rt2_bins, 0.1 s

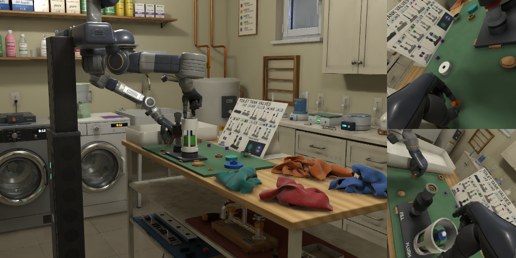R 442 -80 222, 0 0 -100, 77 64 0, 62, tips 15 -6 125, 14 98 126, 6 43 69, -10 41 60, -22 40 55. L 496 277 32, 0 0 -100, -76 65 0, 3, tips 15 -33 123, 16 -58 124, 6 -44 72, -10 -40 64, -21 -39 57. Base. Camera -468 -1840 451, 46 87 -15, 88 -47 0

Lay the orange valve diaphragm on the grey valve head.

0 128 128 128 128 128 128 92 128 128 128 129 128 128 128 127 129 128 128 128 129 127 130 128 128 128 128 128 128 233 128 128 128 128 127 128 128 128 128 128 128 128 128 128 128 128 128 128
